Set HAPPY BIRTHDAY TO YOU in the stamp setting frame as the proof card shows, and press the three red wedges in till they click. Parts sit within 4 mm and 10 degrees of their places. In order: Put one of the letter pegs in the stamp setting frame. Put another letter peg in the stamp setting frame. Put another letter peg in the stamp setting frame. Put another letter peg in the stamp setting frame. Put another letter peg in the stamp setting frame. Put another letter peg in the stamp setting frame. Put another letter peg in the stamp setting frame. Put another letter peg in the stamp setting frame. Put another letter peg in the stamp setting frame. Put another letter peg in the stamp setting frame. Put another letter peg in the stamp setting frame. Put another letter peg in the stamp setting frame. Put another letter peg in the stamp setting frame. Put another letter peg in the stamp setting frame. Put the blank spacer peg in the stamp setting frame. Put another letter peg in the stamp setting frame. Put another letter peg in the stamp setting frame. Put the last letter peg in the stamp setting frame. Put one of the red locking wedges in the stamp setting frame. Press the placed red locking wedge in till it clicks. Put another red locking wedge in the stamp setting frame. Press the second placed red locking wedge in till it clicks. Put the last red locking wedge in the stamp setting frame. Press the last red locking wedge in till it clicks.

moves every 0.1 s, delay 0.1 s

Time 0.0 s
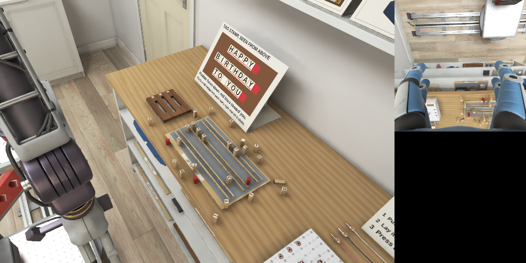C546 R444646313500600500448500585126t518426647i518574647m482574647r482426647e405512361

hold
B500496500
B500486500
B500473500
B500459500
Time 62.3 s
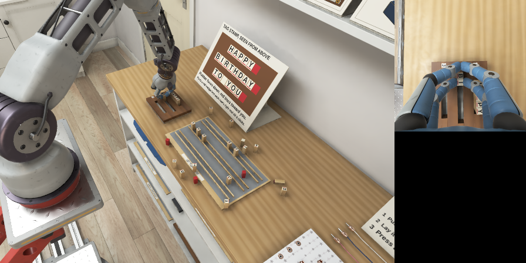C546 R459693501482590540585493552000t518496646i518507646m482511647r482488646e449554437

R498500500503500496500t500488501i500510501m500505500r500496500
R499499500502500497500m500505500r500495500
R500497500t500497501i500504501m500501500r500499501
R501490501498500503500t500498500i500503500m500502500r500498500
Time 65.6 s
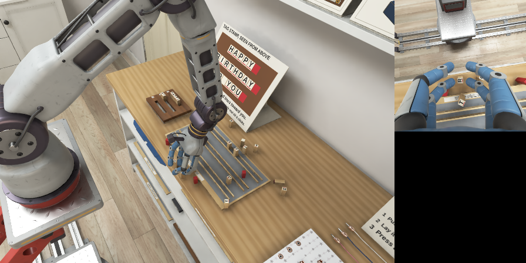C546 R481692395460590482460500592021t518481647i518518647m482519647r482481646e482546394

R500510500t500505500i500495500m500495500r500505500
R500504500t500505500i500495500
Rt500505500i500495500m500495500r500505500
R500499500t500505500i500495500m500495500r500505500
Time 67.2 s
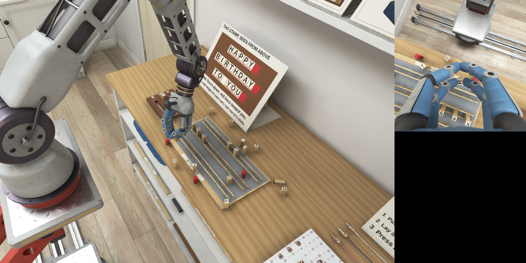C546 R475679430478590462414501551000t518494645i518505645m482511647r482488647e457541421

R489500562501469500500
R489501562501469500500
R488502563500469500500
R488504563500469500500
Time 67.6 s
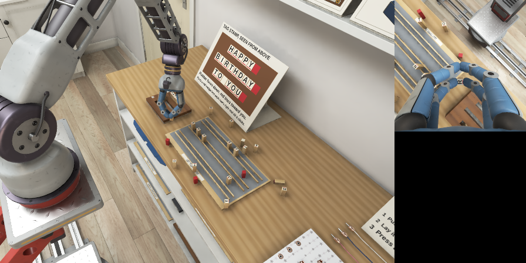C546 R471679456497590456400500508000t518494645i518505645m482511647r482488647e444548435

R489505563500469500500
R489505561500469500500
R490505554501473500500
R492505544501478500500
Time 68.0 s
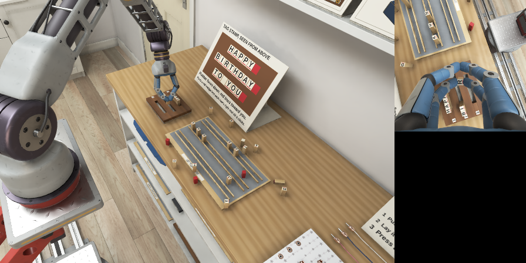C546 R467681481516590458407500464000t518494645i518505645m482511647r482488647e434559446

R496506527501486500500
R498509514500493500500
R500513504
R499517501
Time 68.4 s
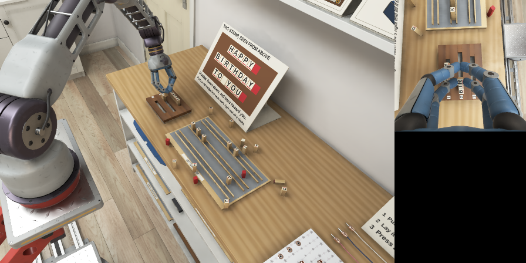C546 R465684492523590462415500448000t518494645i518505645m482511647r482488647e431565449

R500514500
R500509500
hold
hold
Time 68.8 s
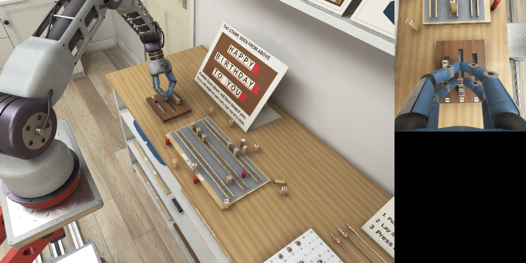C546 R465689492523590462415500448000t518494645i518505645m482511647r482488647e431568450

hold
R499501500
R498502501
R498505501500499500500
R499507500
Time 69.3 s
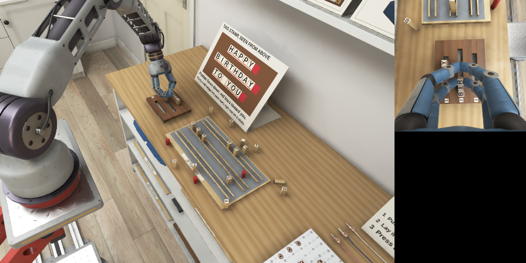C546 R465689492523590462415500448000t518494645i518505645m482511647r482488647e431568451

R499508500502500498500
R498507501503500497500
R498505501502500497500
R499504501
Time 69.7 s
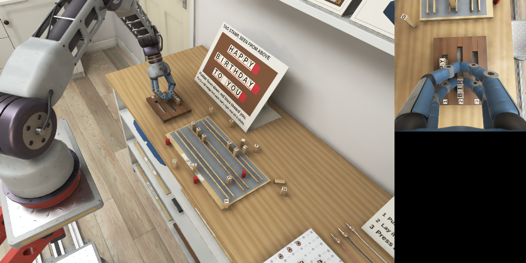C546 R464692492526590465415503447000t518494645i518505645m482511647r482488647e430569451

hold
R500501500
hold
hold
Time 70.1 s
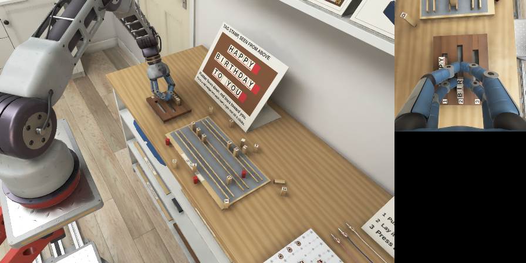C546 R464693493526590465415504448000t518494645i518505645m482511647r482488647e430569452

R500501499501500498500i500484492
R499500499502500497500t500506497i500490495m500485493r500515493
R499500499503500496500t500496499i500502499m500496497r500504497
R499500500503500496500t500490501i500510501m500504500r500496500
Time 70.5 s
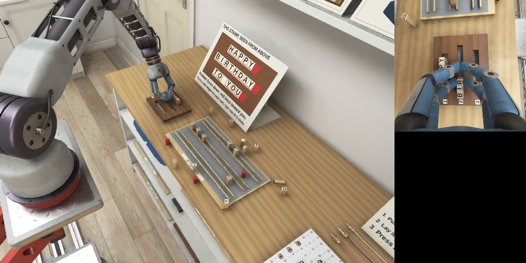C546 R464693492529590467415508448000t518494645i518505645m482511647r482488647e429568451

R499499500502500497500t500490501i500511501m500505500r500496500
R500497500t500496502i500506502m500502501r500499500
R501490500498500503500t500496501i500505501m500504500r500497500
R501483501496500506500t500497500i500504500r500497500
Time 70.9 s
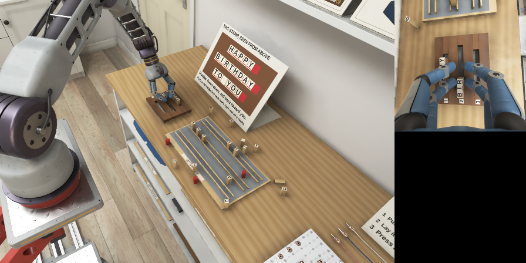C546 R464692492532589468415511448013t518485647i518515646m482515647r482485647e428566451

R502483499496502505500i500504500
R503487493498505502500
R507492480500513501500
R511494466500522501500
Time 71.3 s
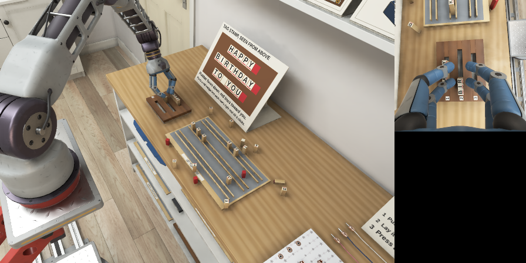C546 R464686490525590464412505452020t518482646i518518646m482518646r482482647e431563449

R515496453500531501500
R517495445499537501500
R518495441499540501500
R518496440500540501500
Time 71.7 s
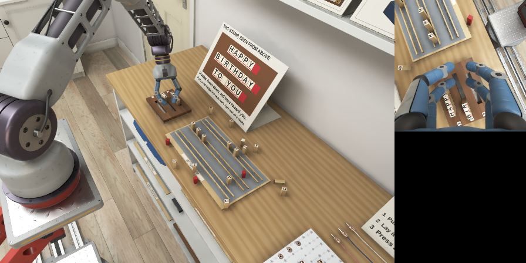C546 R470684470505590457400503496021t518482646i518518646m482518646r482482647e444555440

R519497441500540501500
R519499441500540501500
R519500442500540501500
R519500442500540501500
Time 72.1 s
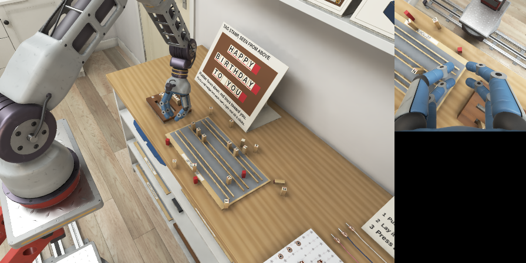C546 R477683445479590462414502552021t518482646i518518646m482518646r482482647e460548425

R519502442500540501500
R519503442500540501500
R520504443500540500500
R520505445501539500500
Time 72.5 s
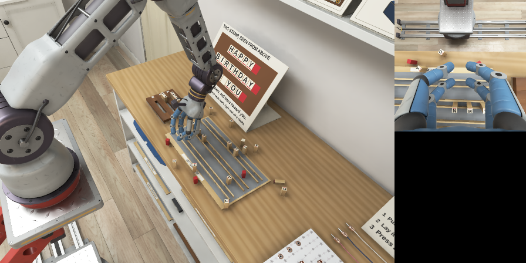C546 R484684422461590480457501590021t518482646i518518646m482518646r482482647e475545405

R517504451501534500500
R514504460500527500500
R509505476500517500500
R505507488500509500500
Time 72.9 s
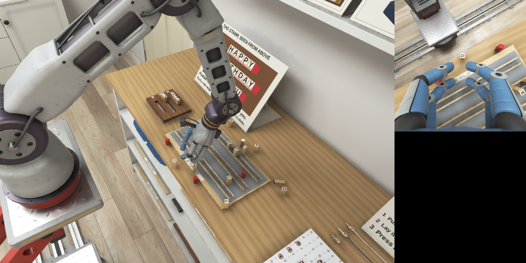C546 R491686404456590500501500600021t518482646i518518646m482518646r482482647e484544387

hold
hold
R500500500
hold
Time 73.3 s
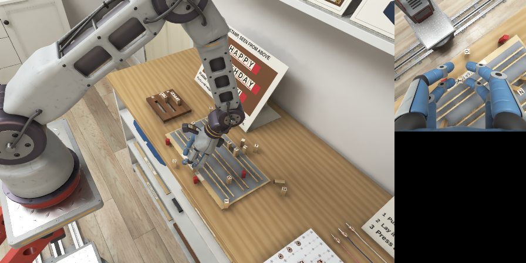C546 R491688402456590503506500600021t518482646i518518646m482518646r482482647e485545386

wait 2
R500504500
R500509500
R500513500
R500514500t500501500i500499500m500499500r500502500
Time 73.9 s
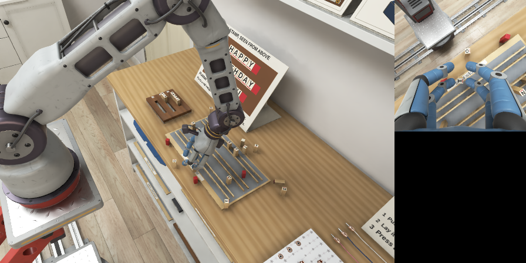C546 R492690402456590502506500600021t518482646i518518646m482518646r482482647e486547387

R500510500t500504500i500496500m500496500r500505500
Rr500505500
Rt500504500i500495500m500496500r500505500
R500499500t500504500i500495500m500495500r500505500
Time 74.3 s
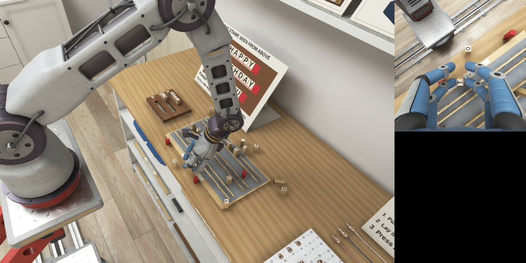C546 R492693402456590502506500600014t518485646i518515646m482515646r482486647e487549387

R500492500t500504500i500495500r500505500
R500483500t500504500i500495500m500501500r500501499
R499475502500499500500t500504500i500495500m500501499r500500499
R497472507500495500500t500504500i500495500
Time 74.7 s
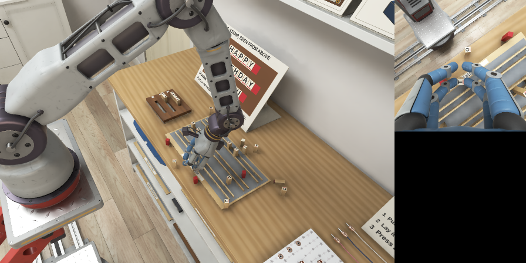C546 R491689402456590503506500600004t518490646i518510647m482515647r482487647e484544386

R493478521500485500500t500504500i500495500m500499500
R488487535500474500500t500501500i500499500m500499500r500501500
R484493550500464500500t500503498i500494497m500494498r500507497
R480494558500458500500t500507496i500488494m500487495r500514495
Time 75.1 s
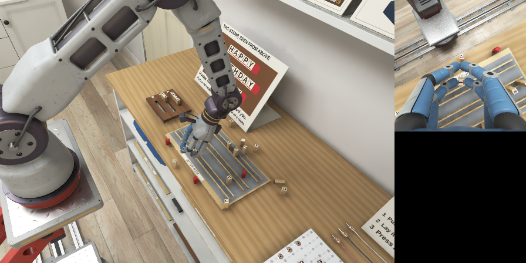C546 R488681412458590491479500598000t518493647i518507647m482515647r482487647e476541399

R479496564499454500500t500512493i500482489m500481491r500520490
R480497564499453500500i500482490r500519491
R480498564500454501500m500481492
R480500564500455501500t500511495
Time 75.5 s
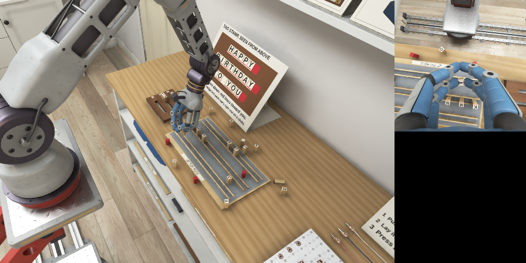C546 R480679438472590466423501564000t518494645i518505645m482513646r482490646e460545422

R481501565500454500500m500482492
R481503566501454500500
R480504566501454500500
R481506565500455500500
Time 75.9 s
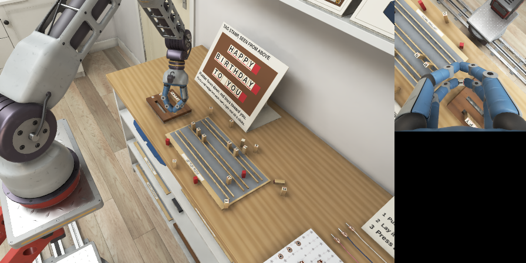C546 R473679465498590456400500503000t518494645i518504645m482513646r482490646e444553439

R483506557500460500500
R487506546501468500500
R492506529501480500500
R496509515501490499500
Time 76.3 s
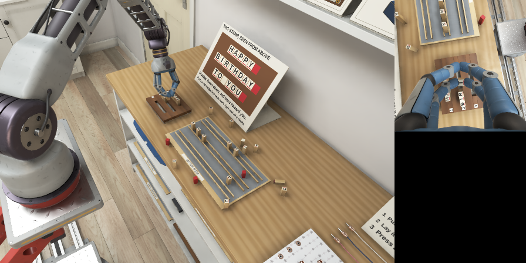C546 R467682487521590461412500452000t518494645i518504645m482513646r482490646e433561447

R499513505
R500516501
R501514499
R500509499
